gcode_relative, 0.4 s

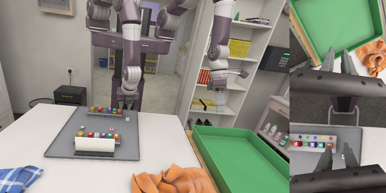R 305 -5 67, -41 -9 -91, -22 98 1, 31. L 478 382 184, 37 16 -92, 81 -54 23, 21. Base. Camera 1004 2 433, -91 11 -39, 7 99 13

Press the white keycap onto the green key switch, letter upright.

T1 G91 G1 X4.1 Y2.0 Z-1.2 A-0.3 B0.6 C15.8 S30.9
